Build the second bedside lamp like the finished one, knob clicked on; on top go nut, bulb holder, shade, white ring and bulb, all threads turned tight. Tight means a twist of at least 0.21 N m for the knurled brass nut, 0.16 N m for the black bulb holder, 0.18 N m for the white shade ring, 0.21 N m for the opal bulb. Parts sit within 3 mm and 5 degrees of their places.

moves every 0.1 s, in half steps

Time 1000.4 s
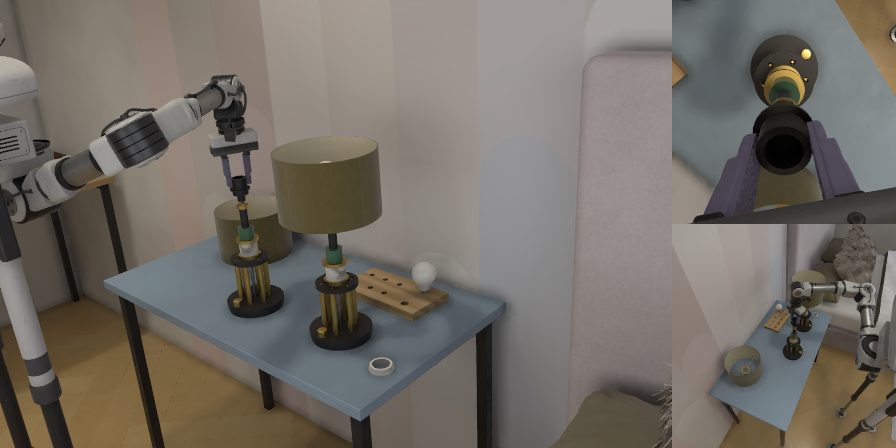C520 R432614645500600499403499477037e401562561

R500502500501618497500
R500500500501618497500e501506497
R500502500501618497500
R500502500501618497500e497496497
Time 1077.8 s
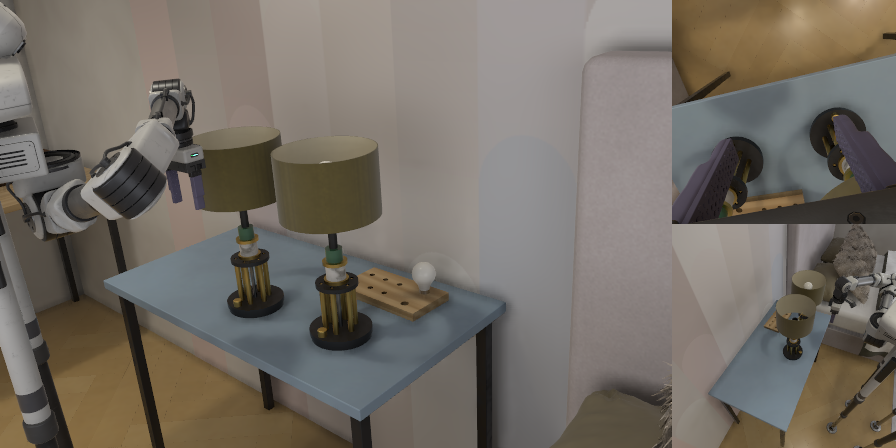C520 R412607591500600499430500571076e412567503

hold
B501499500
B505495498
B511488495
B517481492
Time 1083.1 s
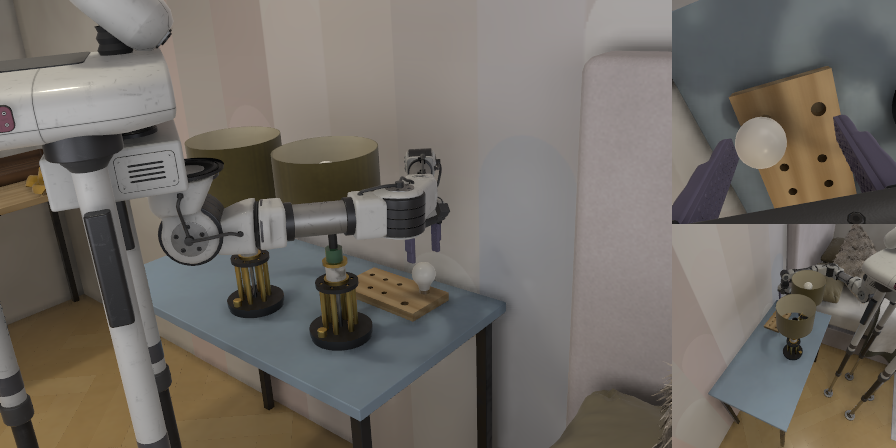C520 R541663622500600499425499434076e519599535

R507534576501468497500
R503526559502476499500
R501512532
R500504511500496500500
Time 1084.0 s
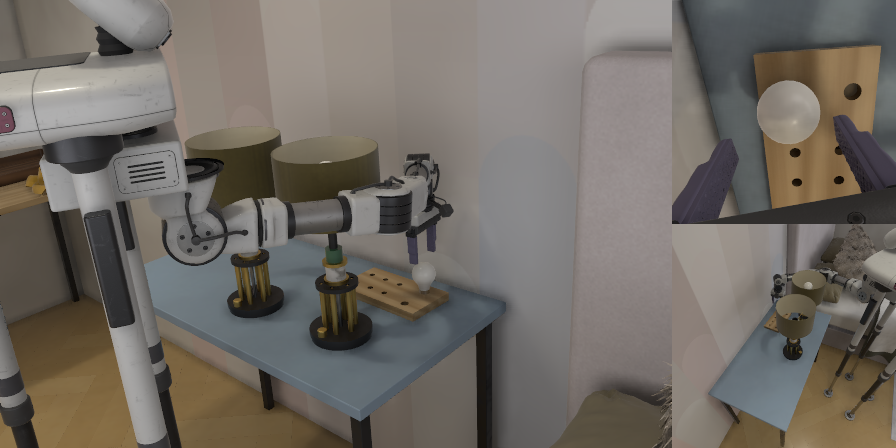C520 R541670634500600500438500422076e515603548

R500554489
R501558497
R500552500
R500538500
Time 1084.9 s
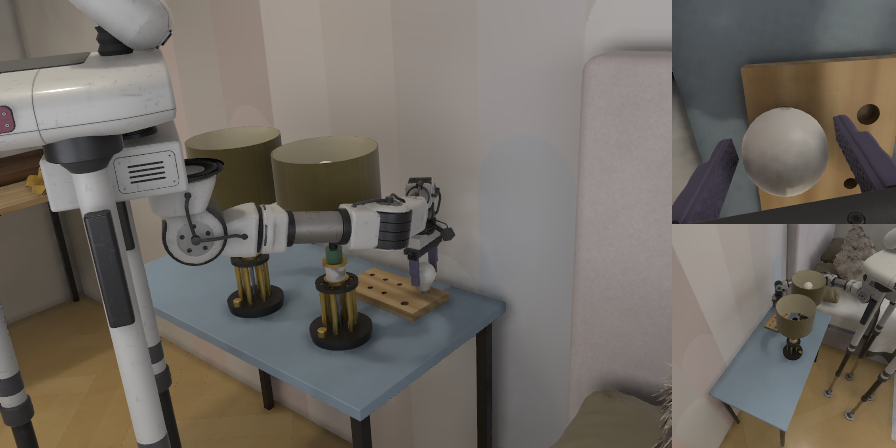C520 R542683633500600500438500422076e514611548

hold
hold
R498500501500500500496
R498500501500500500496
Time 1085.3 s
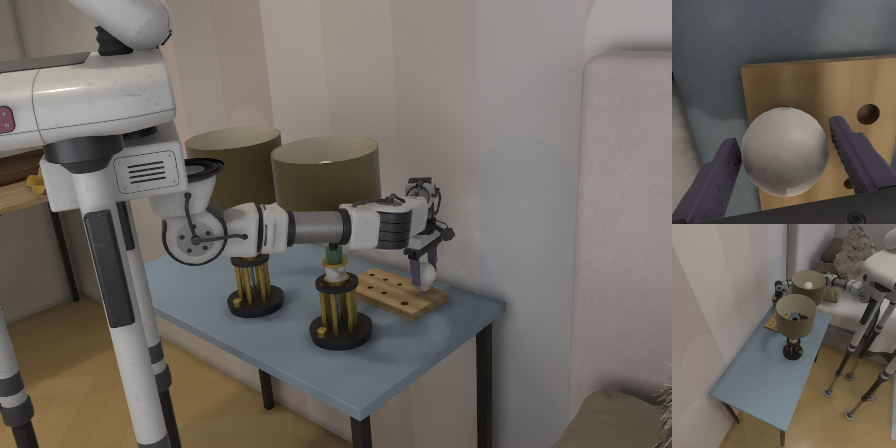C520 R541683633500600500438500422068e514611548

R500500500500500500496
R500500500500500500496
R500500500500500500496
R500500500500500500496
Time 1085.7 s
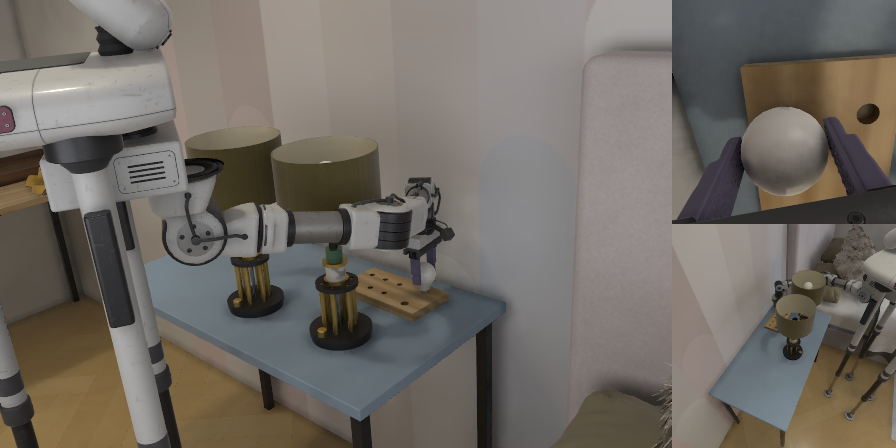C520 R541683633500600500438500422060e514611548

R500500500500500500496
R500500500500500500496
hold
R500500500500500500496
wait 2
R500480500e504484499
R500462496e507474491
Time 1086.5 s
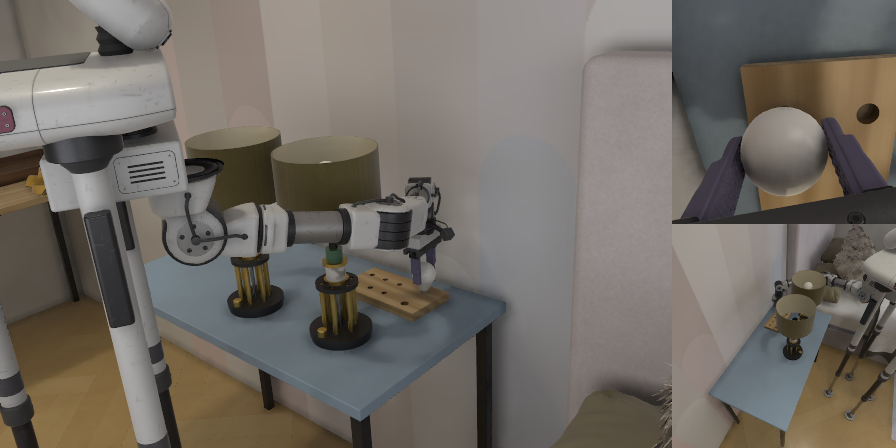C520 R541683633500600500438500422058e515610548

R502454482
R502462461500502500500
R507466433500504500500
R507462410500504500500e523480402
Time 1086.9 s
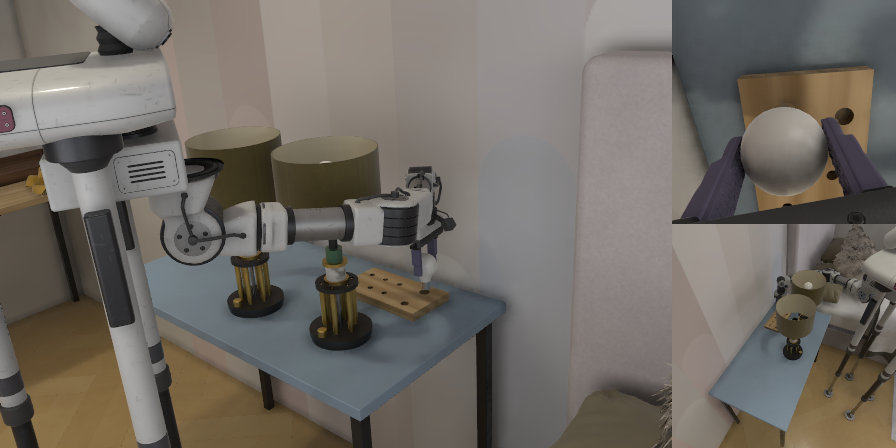C520 R542674626501600500437501423058e518606539

R504460396501504502500e519478392
R502460392499504503500e511478389
R501458395498504501500e504482398
R500458399498504501500e499482406
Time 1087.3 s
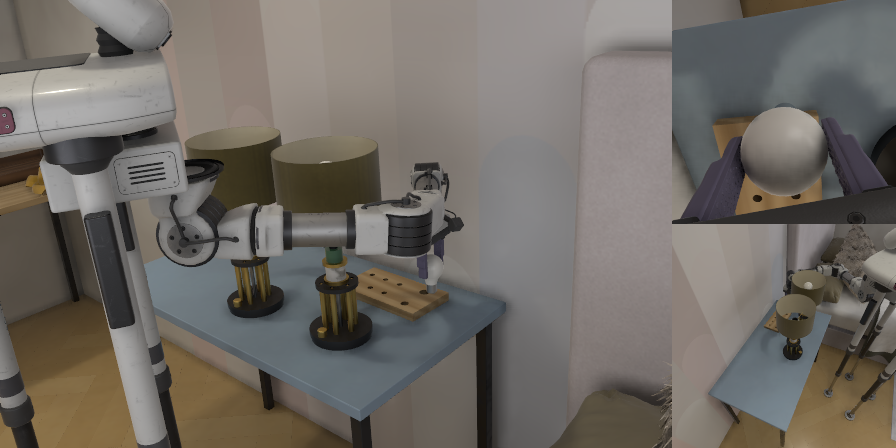C520 R543666605501600500435501424058e521602517

R501462418500504500500e496478420
R502474442
R501488470498502501500
hold
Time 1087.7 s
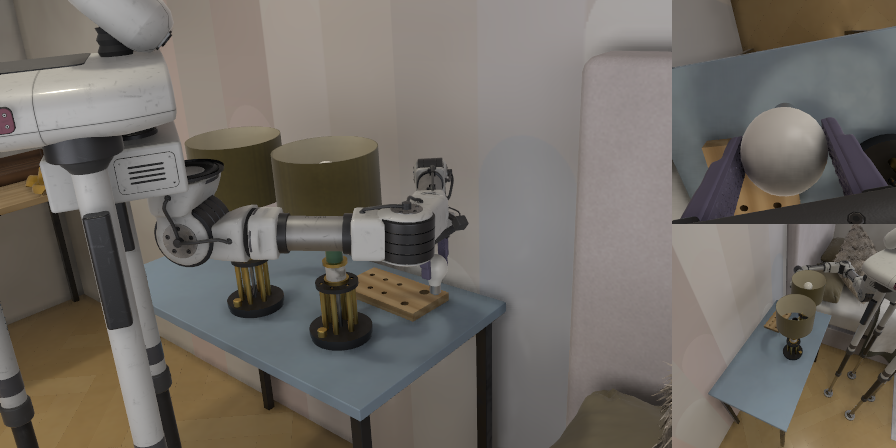C520 R543660592501600500433501426058e520599505

hold
hold
B498499496
B492495484
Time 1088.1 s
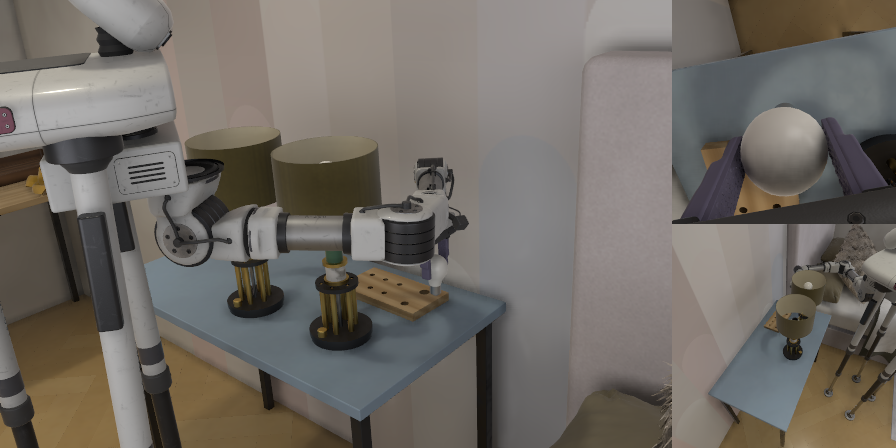C520 R543660592500600500433500426058e520599504

B483490467
B474485451
B467481439
B464480432
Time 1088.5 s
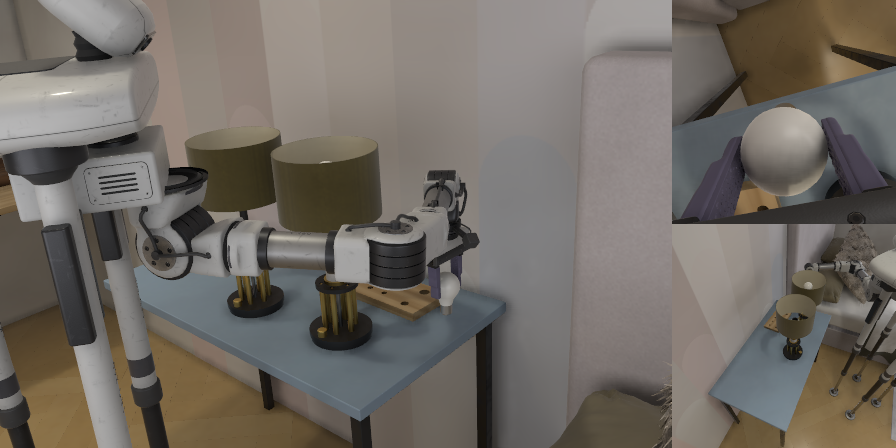C520 R545660563500600500424500435058e511599479

B464480431
B467481435
B472483445
B479488460
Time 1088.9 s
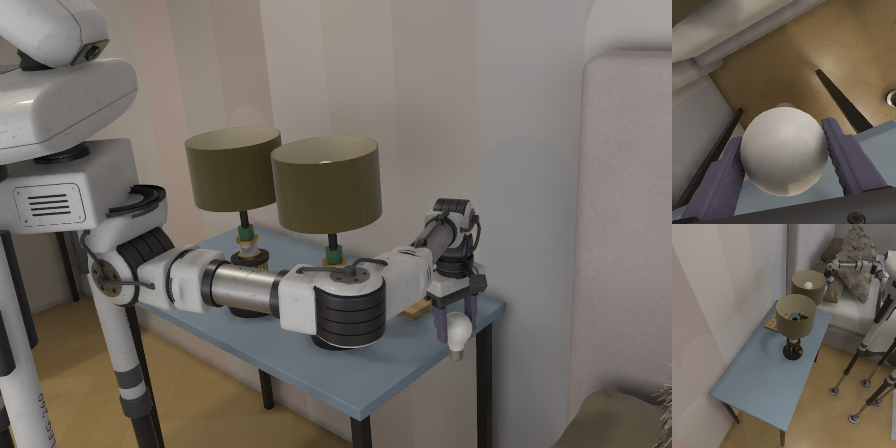C520 R542660519500600500414500450058e493599443

R501500502 B488493477
hold
hold
hold
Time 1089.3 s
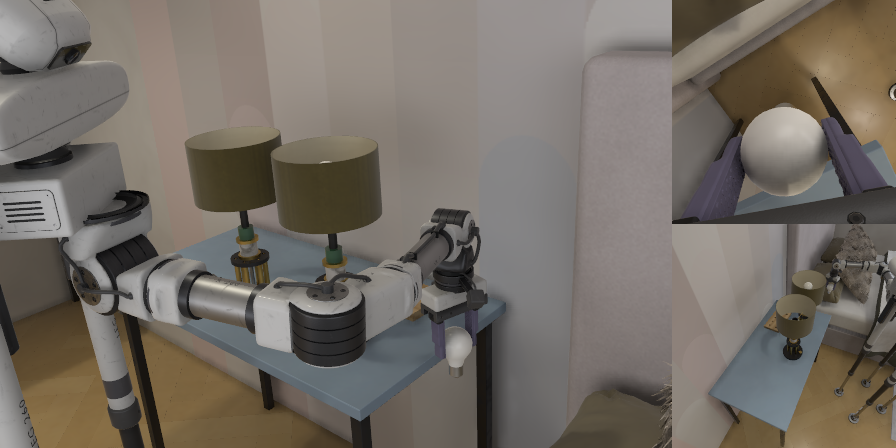C520 R540660510500600500412500453058e488599436

hold
hold
hold
hold
hold
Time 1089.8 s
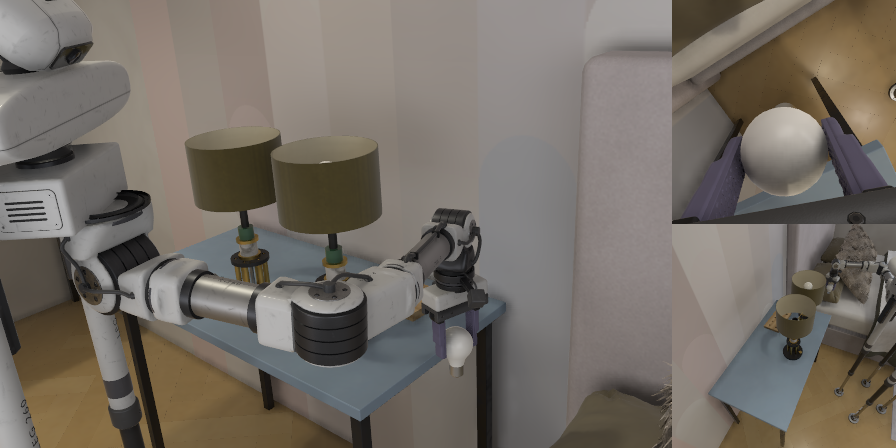C520 R540660510500600500412500453058e489598436

hold
R498472501501498502500
R494444502501492502500
R489422506501484504500
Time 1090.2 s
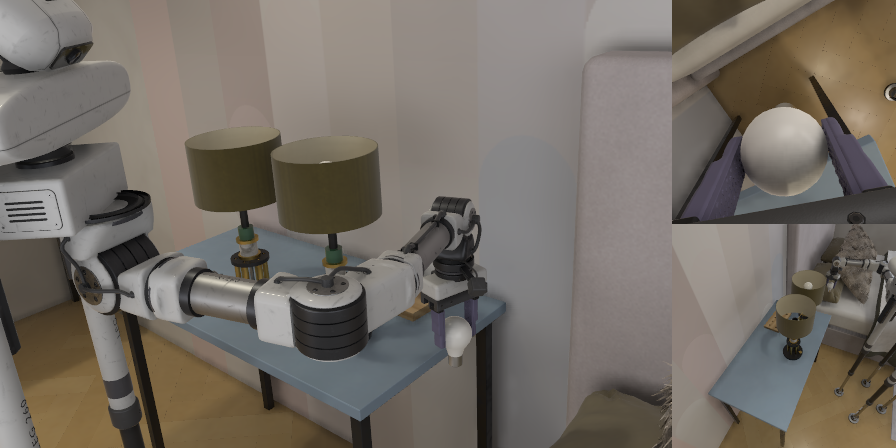C520 R539653511499600500413500450058e489596436

R483420511503476503500
R476420516503472503500e501458504
R470422518503470503500e498456501
R462424523503470503500
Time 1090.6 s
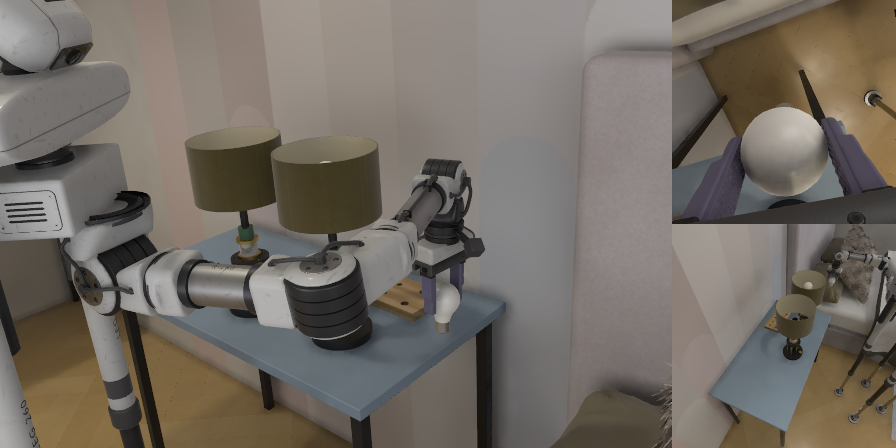C520 R535637514497600502425499434058e489589436

R453426528504468505500
R442430535504468505500
R438434539504466505500
R429438544503464503500e503466514
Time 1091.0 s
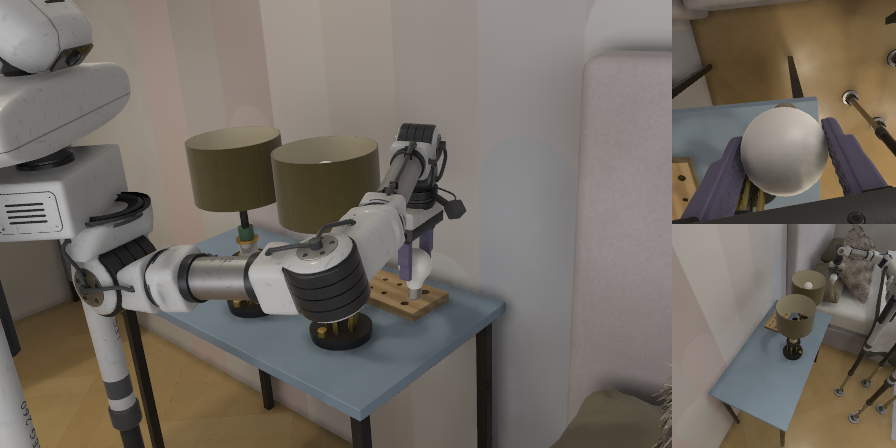C520 R523623521494600504442500419058e489584438

R420440549505462502500e499444515
R414444554506462504500e501448519
R409448558508460505500e506468528
R406452561508460503500e511482534
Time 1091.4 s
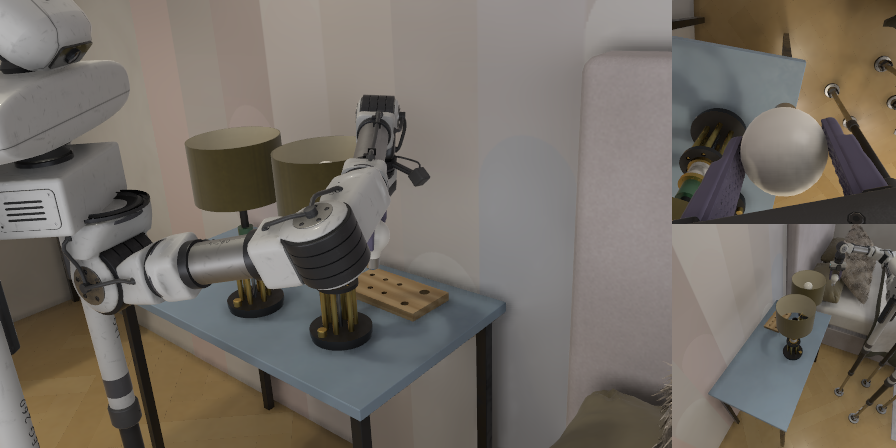C520 R505611532490599507466503406058e490575442

R405454559508460503500e513484540
R405454559508460503500e516486547
R406454561510458503500e516486554
R408454562510458503500e516486560
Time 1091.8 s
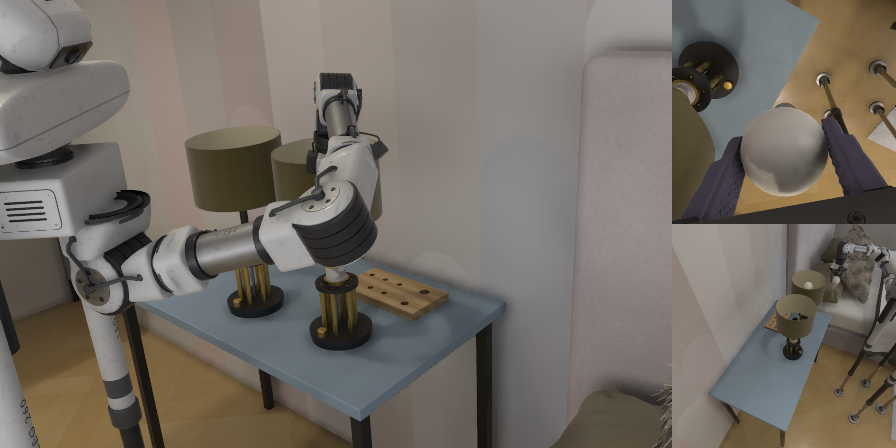C520 R486602544486599509494508400058e492571452

R408450562510460503500e514482565
R410446562510460503500e512480572
R413444565511460502500e508478578
R419444569511460502500e505476586
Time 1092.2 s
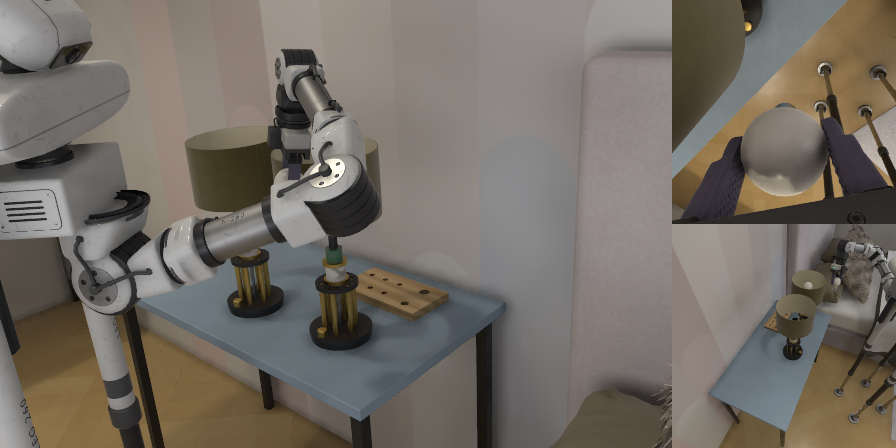C520 R468591557482598511522515404058e495567466

R422442572511460500500e500476592
R428442576511460500500e496474596
R434444580513462501500e488476599
R441448588513462501500e483478603
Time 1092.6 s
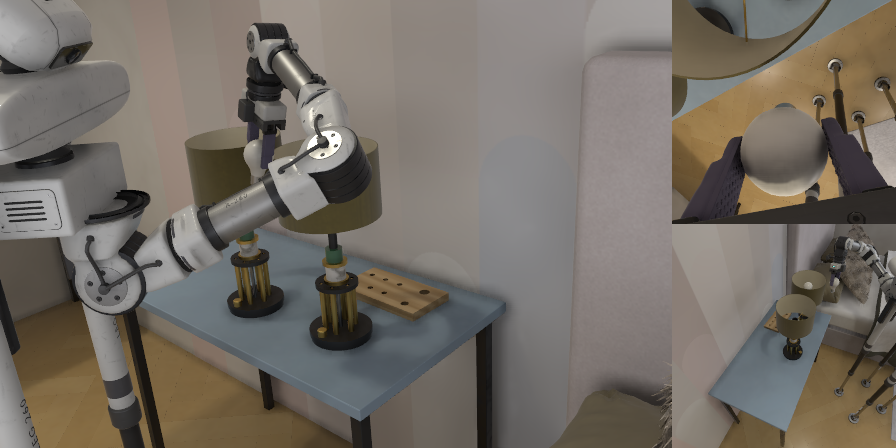C520 R454579573478597513547523415058e494562486

R446452595513462500500e476482607
R450456600513462500500e469482610
R452460606515462499500e462486604
R458464610517462500500e458500610
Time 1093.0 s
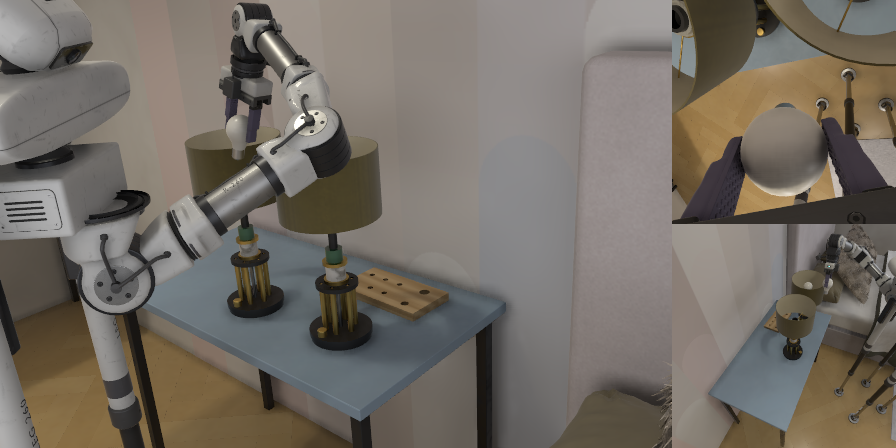C520 R444571594475596515568529433058e487558508

R463470612516464498500
R468480613515464499500
R468486613514466497500
R472496607513468495500e432494586
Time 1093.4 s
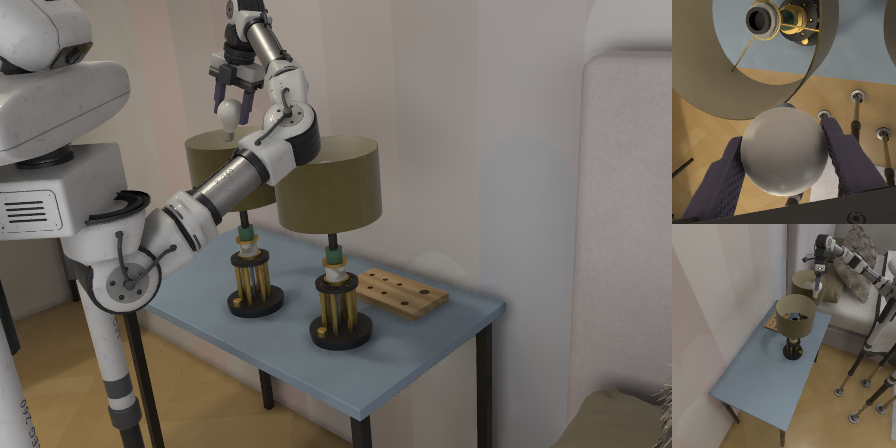C520 R437567616471594517583533455058e476559530

R475504599512470493500e430492576
R481512591511472494500e433498566
R484522581509476495500e435504561
R489534573505476490500e434506553
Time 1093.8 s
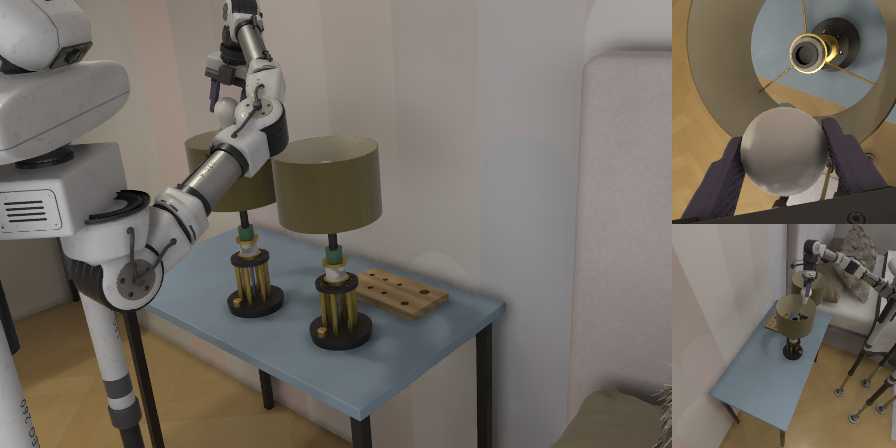C520 R432570634472594517591532474058e461558544

R492544563501476485500
R496552553496482478500
R499562543491488476500
R503568531488494473500
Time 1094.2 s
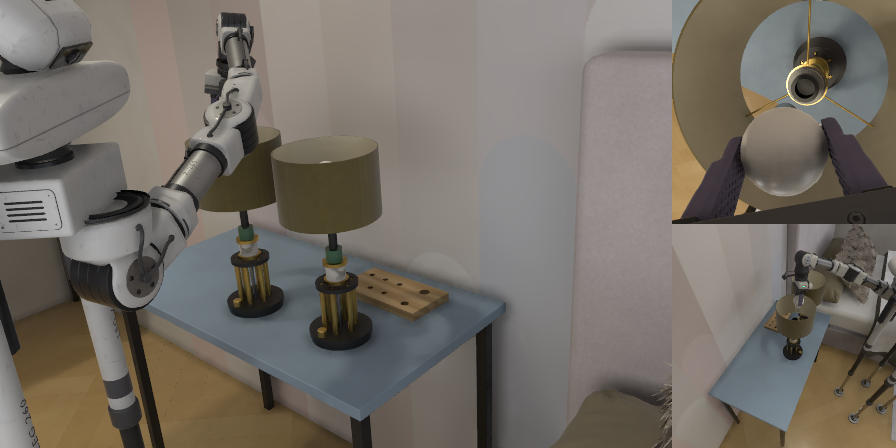C520 R431581644483598510597518485058e447559554

R503572520486496473500
R506568511486500475500e465516522
R506558504488500481500e477514517
R504534500493500488500e488508509
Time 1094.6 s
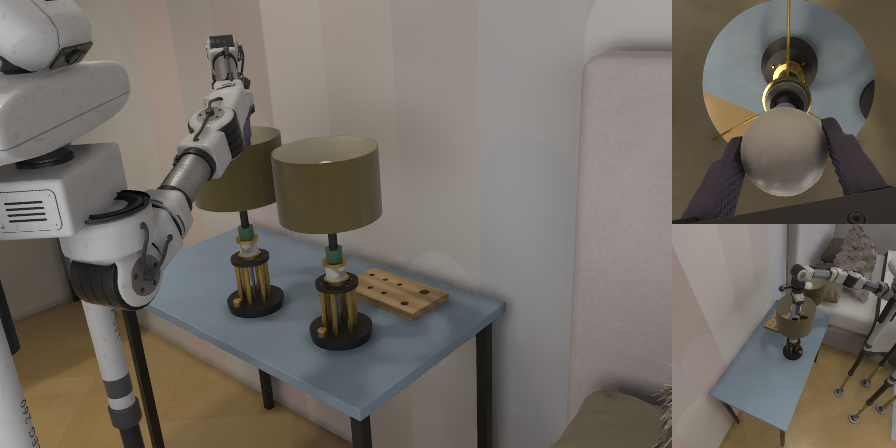C520 R432593646499600501599501485058e438563559

hold
R502500499
hold
hold
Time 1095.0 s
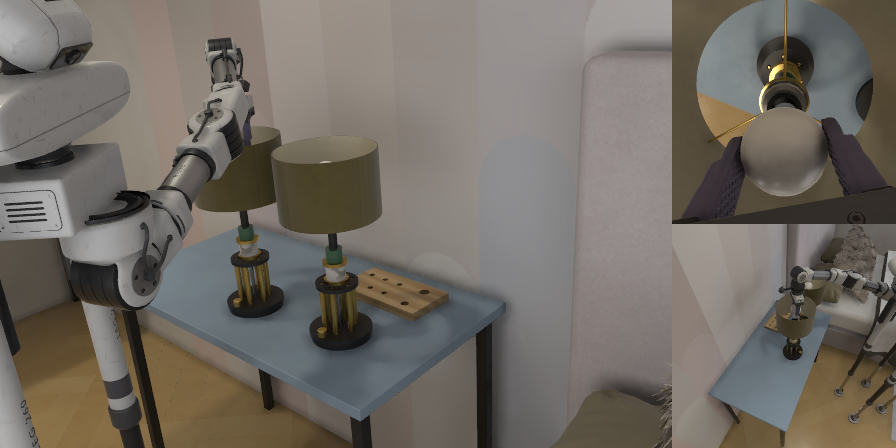C520 R432594646500600501599500485058e438563560

hold
R500512500498500501500
R500524500
R500530500
R500522500
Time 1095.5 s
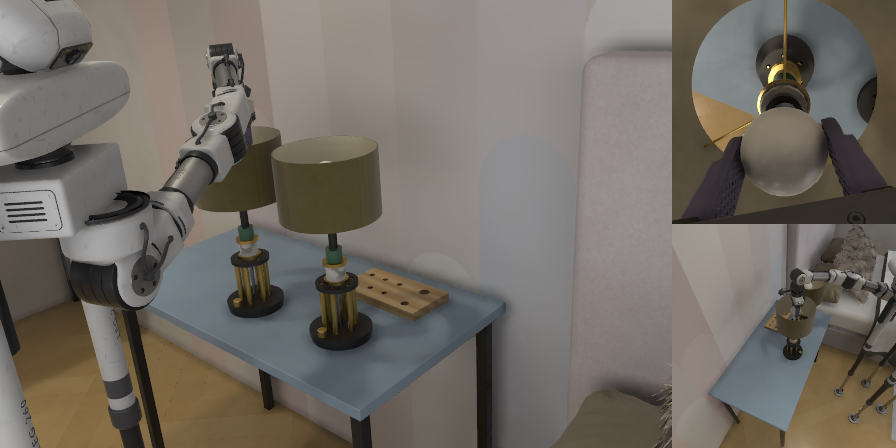C520 R432598646500600500599500485058e440565560

R498512501
R500504500
R500502500
hold
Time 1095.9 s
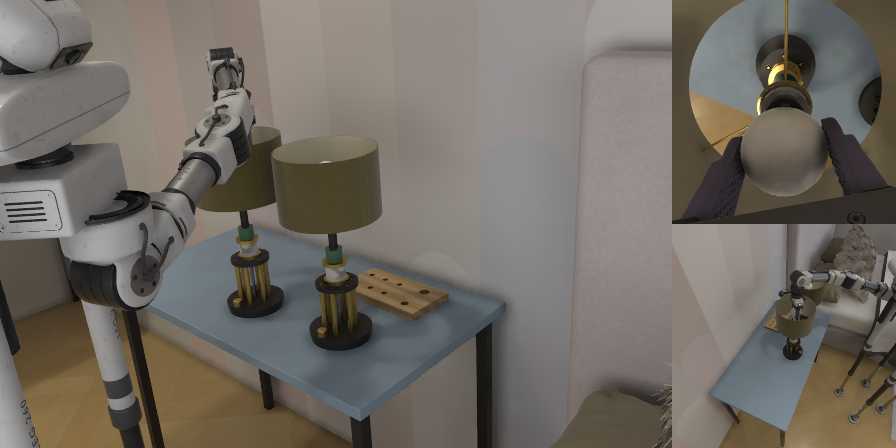C520 R432599646500600500599500485058e441566560

hold
R500504500
R500510500
hold
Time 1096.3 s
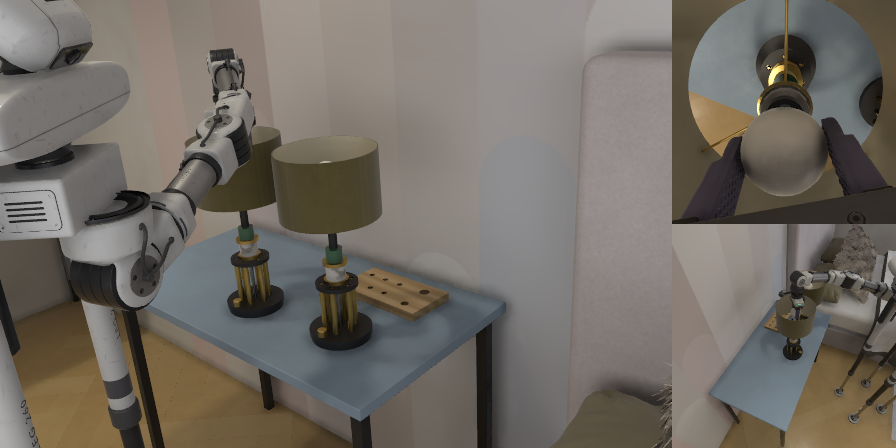C520 R432600646500600500599500485058e442567559

hold
R500506500498546501500
R500506500498590501500e502498499
R500506500498616501500
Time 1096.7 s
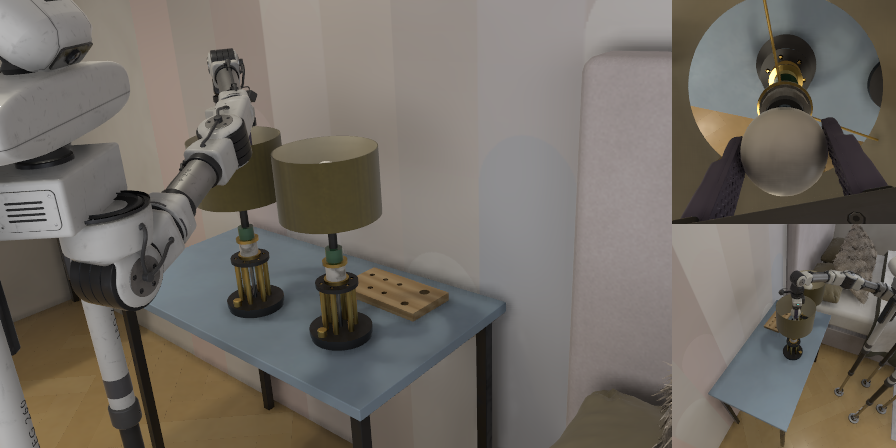C520 R432600646500600500591500458058e442566559

R500506500498618501500
R499506498498618501500e501498497
R499504498499618503500
R497504499499618503500
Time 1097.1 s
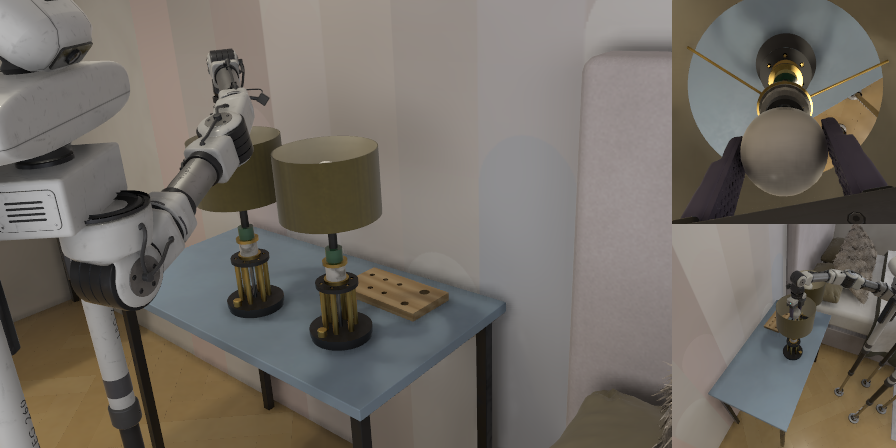C520 R432600645500600500532500405058e442566559

R498504501498618501500
R498504501498618501500e497496499
R497502499499618503500
R497502499499618503500
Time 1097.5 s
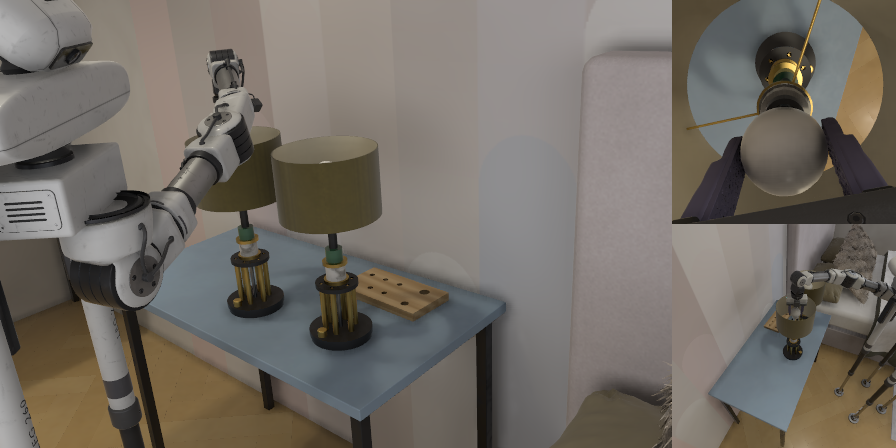C520 R432600645500600500452500412058e443565559

R498502501499618503500
R498502501499618503500e496494501
R498502501499616503500
R498502501499616503500
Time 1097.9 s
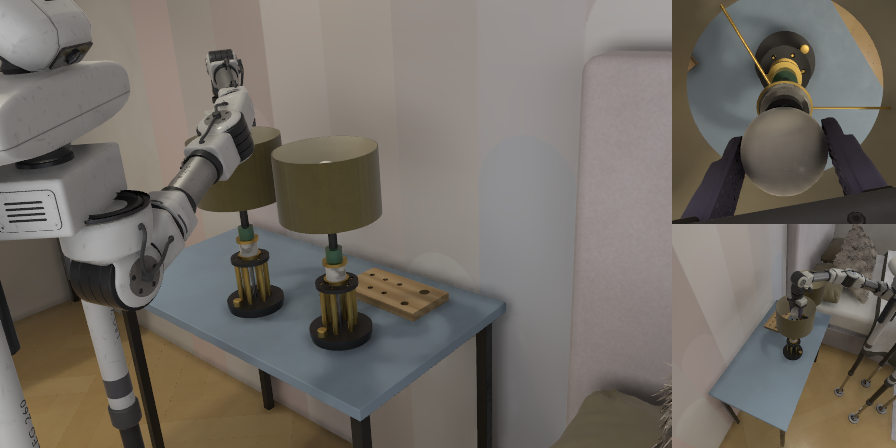C520 R432600645501600501403501474058e443564558

R496502501499618503500
R496502501500618504500e496496500
R496502501500616504500
R498502501500616504500
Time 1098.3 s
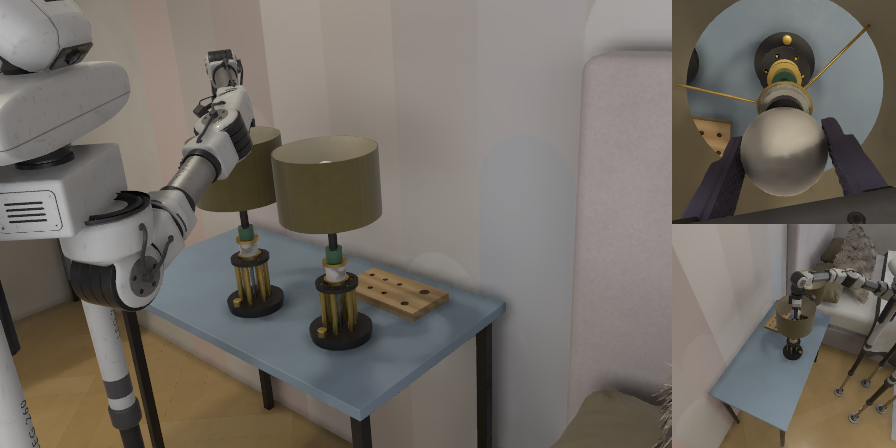C520 R432600645502600500415502553058e441564559

R499502503501618504500e502496499
R499502503501618502500
R499502503501616502500
R499502503501616502500
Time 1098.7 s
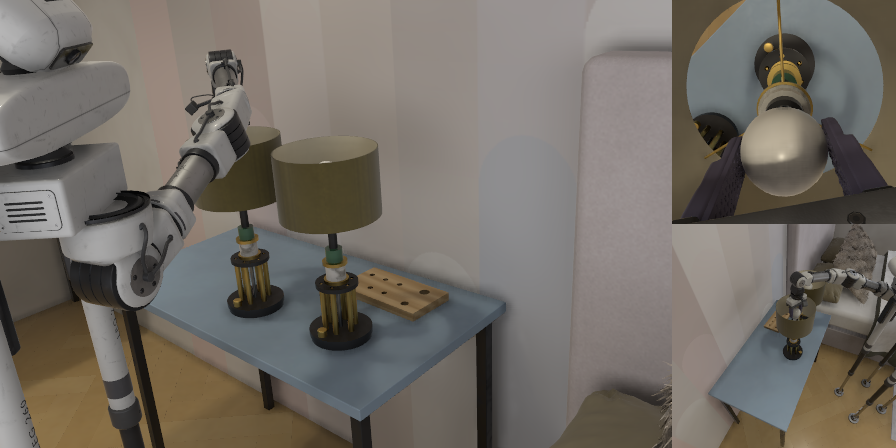C520 R432601645501600499480501598058e440564559

R499504503501618502500e503496497
R501504502500618500500
R501504502500616500500
R501504502500616500500e503494497
